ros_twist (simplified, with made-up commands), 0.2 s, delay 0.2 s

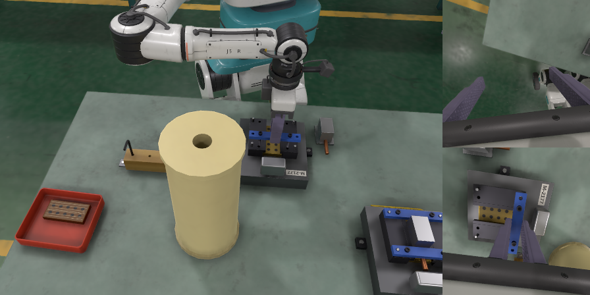R 419 -148 116, 0 0 -100, 90 -43 0, 19. L 398 363 293, 0 0 -100, 0 -100 0, 128. Base. Camera 952 -484 790, -61 22 -76, 34 94 0

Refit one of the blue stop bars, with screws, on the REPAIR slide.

right_twist: {linear: {x: -0.001, y: 0.002, z: -0.046}, angular: {x: 0.00, y: 0.00, z: 0.00}}
right_gripper: {position: 0.000}
left_twist: {linear: {x: 0.000, y: 0.000, z: 0.000}, angular: {x: 0.00, y: 0.00, z: 0.00}}
left_gripper: {position: 0.128}
cmd_vel: {linear: {x: 0.000, y: 0.000}, angular: {z: 0.00}}
